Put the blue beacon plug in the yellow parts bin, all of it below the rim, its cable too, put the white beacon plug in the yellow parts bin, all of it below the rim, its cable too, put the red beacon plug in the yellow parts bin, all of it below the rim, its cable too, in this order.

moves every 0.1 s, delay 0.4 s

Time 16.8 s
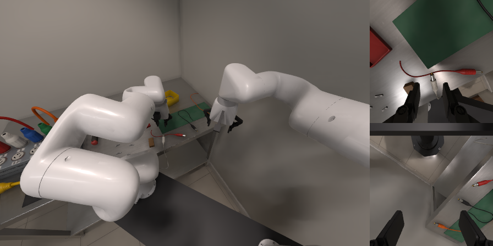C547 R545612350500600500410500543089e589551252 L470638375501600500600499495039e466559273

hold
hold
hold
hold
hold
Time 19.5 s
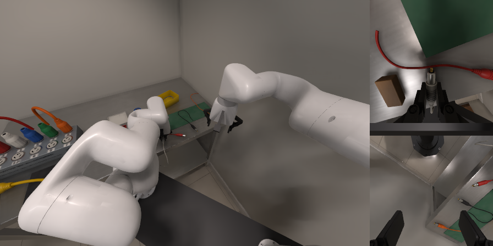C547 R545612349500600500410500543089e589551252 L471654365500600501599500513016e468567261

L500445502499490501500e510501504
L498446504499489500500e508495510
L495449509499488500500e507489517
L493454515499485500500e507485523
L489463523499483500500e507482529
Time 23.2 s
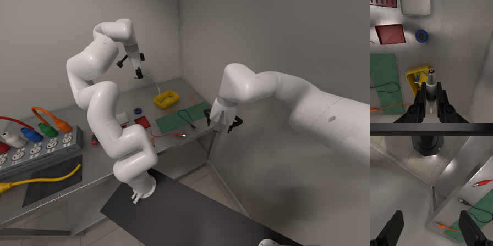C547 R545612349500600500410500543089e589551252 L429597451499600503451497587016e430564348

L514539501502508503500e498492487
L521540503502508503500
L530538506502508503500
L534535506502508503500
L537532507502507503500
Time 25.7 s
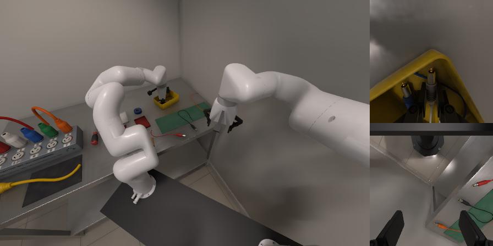C547 R545612349500600500410500543089e589551252 L459656458491599510479488597016e431569354

L500496500
L501490499
L502478498e500495495
L503466497
L502456497
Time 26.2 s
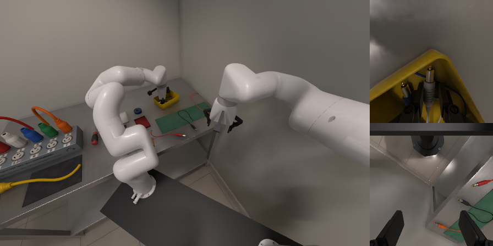C547 R545612349500600500410500543089e589551252 L459656458491599510479489597026e431569354

L503450498
L502456499
L500467500
L500481500
L500492500
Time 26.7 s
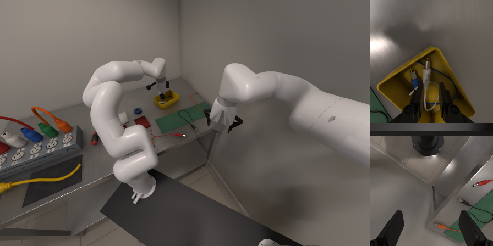C547 R545612349500600500410500543089e589551252 L460641457491599510479488597026e432566351

hold
hold
hold
L502501494499501500500
L505501486499502500503e498494491
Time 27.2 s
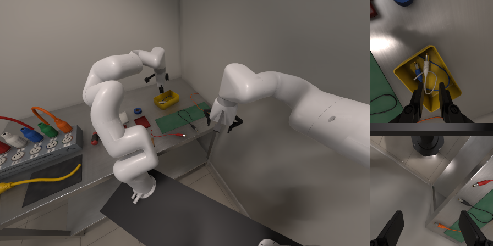C547 R545612349500600500410500543089e589551252 L460629457491599510479488597026e435564349

L512500474499503499500e499487480
L517500464499504499503
L523502450498506499500
L526502441497507499500
L527502436497507498500
L528503436497507498504
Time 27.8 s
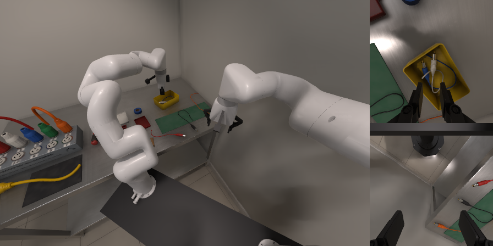C547 R545612349500600500410500543089e589551252 L463629450492599509482490598030e435561345

L527506434496507498500
L528506435497508498500
L526508437497507498500
L527509439497507498504
L526513443497507498500
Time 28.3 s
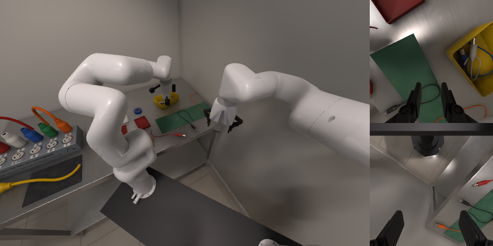C547 R545612350500600500410500543089e589551252 L476631420494600506494494600034e451550318

L524517445497507497500
L521517453498506498500
L517515461498504498500
L513510473498503499500
L508507482498502499500
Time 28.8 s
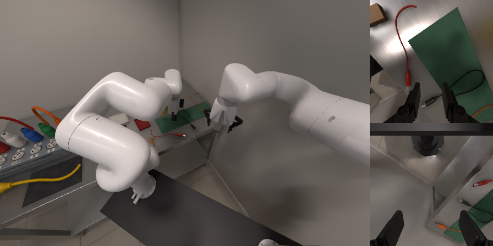C547 R545612349500600500410500543089e589551252 L489636389497600502506498600038e470554287

Le501503494
L502501497
L500500500
hold
hold
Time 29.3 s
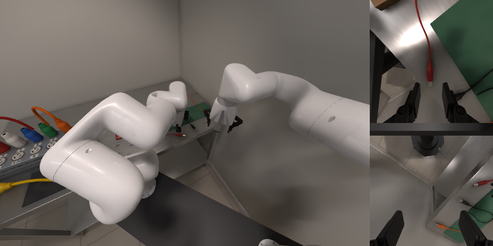C547 R545612349500600500410500543089e589551252 L496642374499600500512500599038e469559273

L500504500
L501510500
L500520500
L500526500
L500529500
L501526500
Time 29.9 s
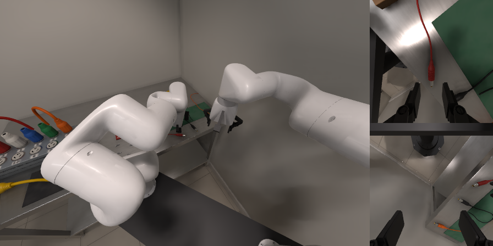C547 R545612349500600500410500543089e589551252 L496643374500600500512500599038e470560273

L500519500
L499511500501500500462
L500505500
L500503500
hold
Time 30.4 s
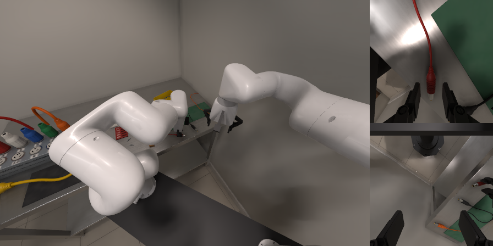C547 R545612349500600500410500543089e589551252 L496655374500600499512501599038e470557278

hold
hold
hold
L500498500
L500494500
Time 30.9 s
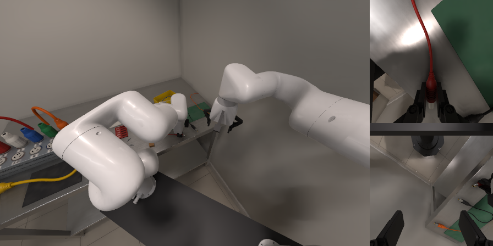C547 R545612349500600500410500543089e589551252 L496658374500600500513500599017e470557279

L501488502500499499500
L501483505
L500480511501498500500
L500476516502496500500
L500471523503495499500
L501469528503494499500e506498512
L501468536504492499500
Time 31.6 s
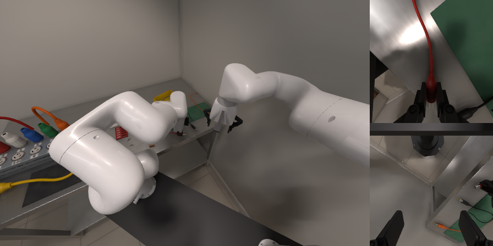C547 R545612349500600500410500543089e589551252 L497654375501600500512500599016e470557277

L502468541504491498500
L501468546505490497500
L501469548505489497500
L501470548506489497500
L501469549506489497500
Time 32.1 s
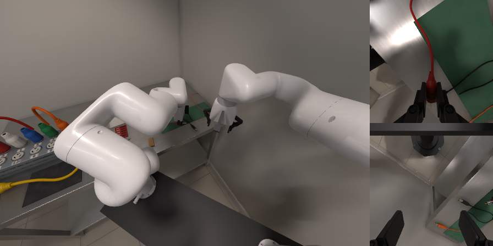C547 R545612349500600500410500543089e589551252 L497640387501600505502495600016e472556282

L501470548506490497500e487493536
L502471549506490497500e480494539
L502475544505491497500
L502477538505492497500
L502476537506492496500e436504549
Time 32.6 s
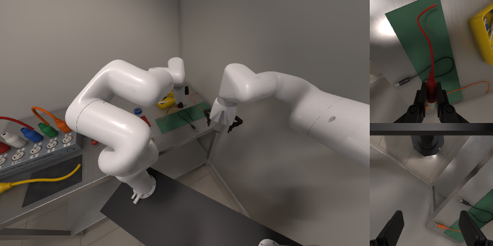C547 R545612349500600500410500543089e589551252 L497622413505599515481486597016e467551303

L501476543507491495500
L502481547506490495500
L503486548506490495500
L503487548508490494500
L504491548509490494500
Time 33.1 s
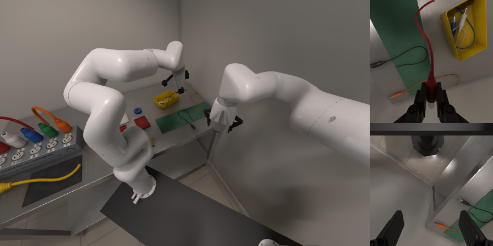C547 R545612349500600500410500543089e589551252 L498610432507597524467479592016e447550321

L503493547509491493500e499516528
L503495545509492493500e500516526
L502496542509492493500e502516523
L504497538508493494500
L503498532507494495500
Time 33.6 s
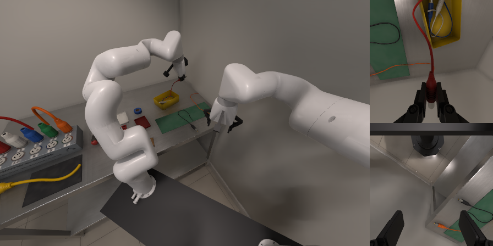C547 R545612350500600500410500543089e589551252 L498602457511592537449474582016e440558342

L502498525506495495500
L502498519505496496500
L502498513504498497500
L502499508
hold
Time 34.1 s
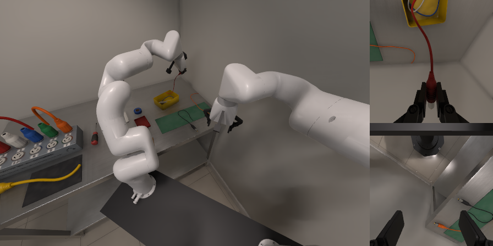C547 R545612349500600500410500543089e589551252 L499601477515586550435471570016e441567354

hold
L500500500500499500500
hold
L500500500500500500500
hold
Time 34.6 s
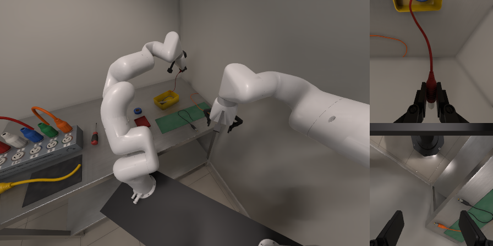C547 R545612349500600500410500543089e589551252 L499600484517582555431470566016e442569357

L500504501499500500500
L500508503497499501500
L498517504493497503500
L494526504490496504500
L487532500487495505500
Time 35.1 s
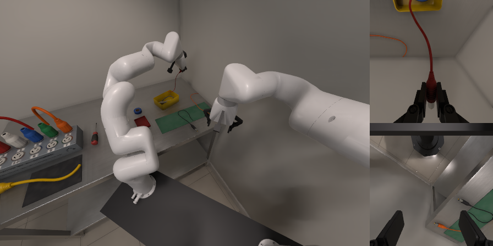C547 R545612349500600500410500543089e589551252 L499600484517582555431470566016e442569357

L477537495485494506500
L471536488486494506500
L467532484488495505500e488502501
L464530481489495505500
L463529480489495505500
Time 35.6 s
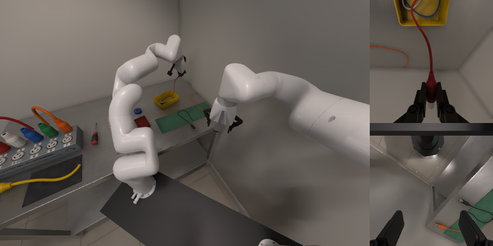C547 R545612349500600500410500543089e589551252 L496612485509590542429477566016e447575362

L466531480489496505500
L466532482489495505500
L472536486491496504500
L482538490493497503500
L491538495496498502500e494509506
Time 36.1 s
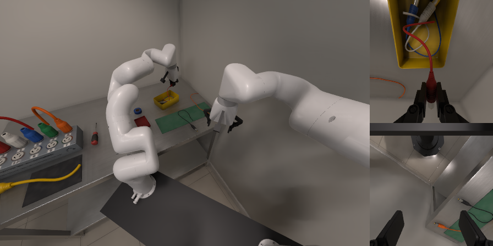C547 R545612349500600500410500543089e589551252 L479628476497597523425483563016e442576363

L496535499498499502500
L499530500
L502524500
L501517500
L499511501
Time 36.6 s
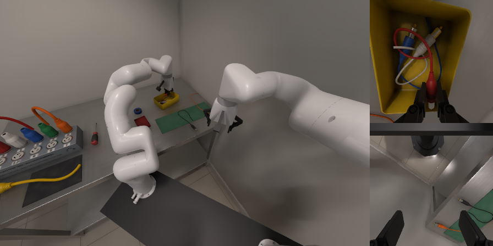C547 R545612349500600500410500543089e589551252 L468648471490599510422486561016e438579364

L500506500
hold
hold
L500501500
hold
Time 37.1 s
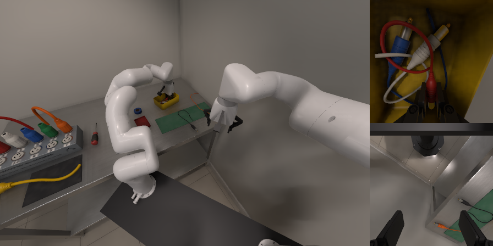C547 R545612349500600500410500543089e589551252 L468656471490599510422486561016e438580366

L500501500500500500510
hold
hold
L501501500
hold
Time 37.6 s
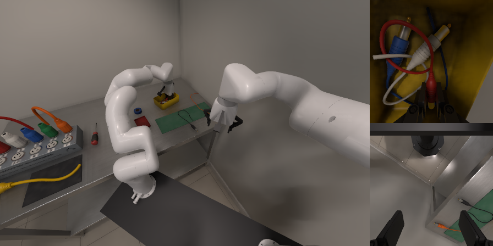C547 R545612349500600500410500543089e589551252 L468656471490599510422486561017e438580366

L501497500
L501492499
L502481498
L502470497
L503461496e501490493
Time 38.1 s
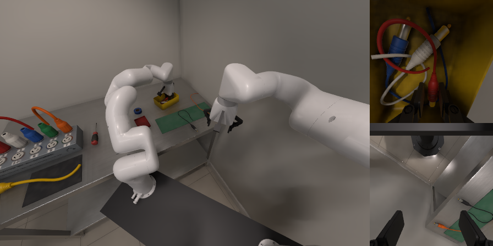C547 R545612349500600500410500543089e589551252 L468656471490599510422486561026e438580366

L502458493499500500540
L500454492499500500540
L499450490500500500540
L500453489500500500540
L498458490500500500535
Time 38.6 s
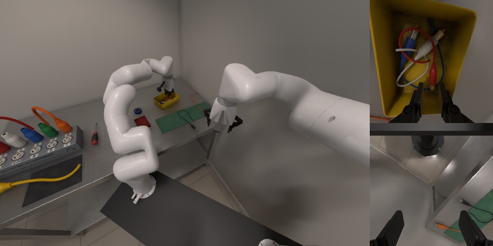C547 R545612349500600500410500543089e589551252 L470644469490599510422486561026e439577363

L498468493
L499478495499500500500
L500489497
hold
hold
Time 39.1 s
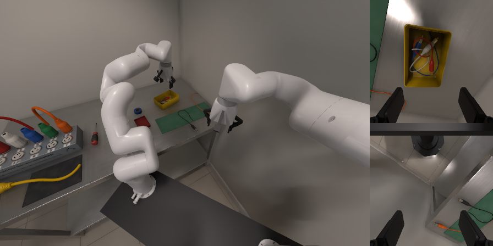C547 R545612349500600500410500543089e589551252 L469621464490599511422486561089e441571358

hold
hold
hold
hold
hold
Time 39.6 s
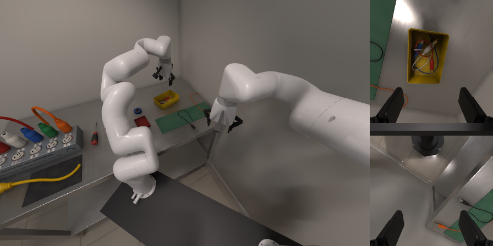C547 R545612349500600500410500543089e589551252 L469617463490599510422486561088e442570357

hold
hold
hold
hold
hold
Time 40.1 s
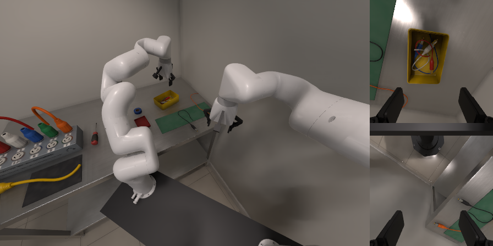C547 R545612349500600500410500543089e589551252 L469617463490599510422486561088e442570357

hold
hold
hold
hold
hold
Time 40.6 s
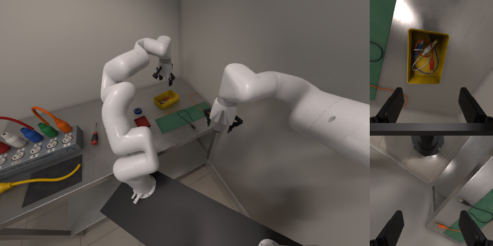C547 R545612349500600500410500543089e589551252 L469617463490599510422486561088e442570357

done
